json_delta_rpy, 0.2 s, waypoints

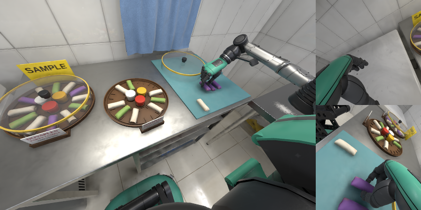R 458 -500 37, 0 0 -100, 5 100 0, 9, tips 15 31 124, 15 65 125, 7 44 64, -10 41 57, -22 41 52. L 338 479 299, 0 0 -100, -94 -33 0, 96, tips 15 12 123, 21 -106 124, 4 -106 125, -13 -107 122, -28 -104 102. Base. Head -26 38. Camera 181 -38 387, 53 -34 -78, -43 -90 11

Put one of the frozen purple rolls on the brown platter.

{"right": {"position": {"x": 3.7, "y": 21.5, "z": 18.7}, "grip": 0.00, "thumb": {"thumb_x": 0.9, "thumb_y": 14.4, "thumb_z": -4.5}, "index": {"index_x": 1.9, "index_y": -13.6, "index_z": -4.3}, "middle": {"middle_x": 0.0, "middle_y": 1.0, "middle_z": -2.0}, "ring": {"ring_x": -0.1, "ring_y": 0.2, "ring_z": -0.4}, "little": {"little_x": 0.2, "little_y": 0.3, "little_z": -0.9}}, "left": {"position": {"x": -0.5, "y": 0.8, "z": 0.3}, "rotation": {"roll": 0.1, "pitch": 0.0, "yaw": -0.6}}, "base": {"forward": 0.0, "left": 0.5, "turn_left": 0.0}}
